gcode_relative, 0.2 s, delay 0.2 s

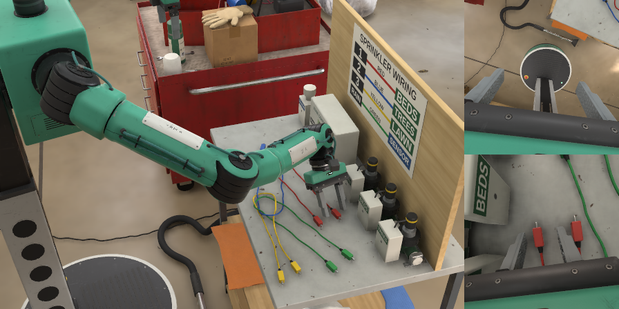R 673 -437 25, 2 -50 -86, -100 -4 0, 46. L 430 122 392, 0 0 -100, 0 -100 0, 110. Base. Camera -29 -1411 1167, 30 72 -62, 91 -41 -4

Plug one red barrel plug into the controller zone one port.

T1 G91 G1 X-0.2 Y0.2 Z-0.7
